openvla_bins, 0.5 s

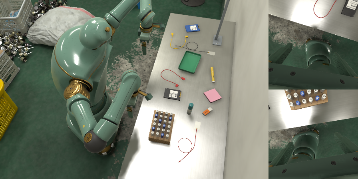R -3 79 1163, 5 56 83, -22 81 -54, 110. L 71 -256 1353, 5 56 83, -22 81 -54, 110. Base. Camera 1206, -5 -56 -83

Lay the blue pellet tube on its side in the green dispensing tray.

128 128 128 128 128 128 255 128 128 128 128 128 128 255 164 154 143
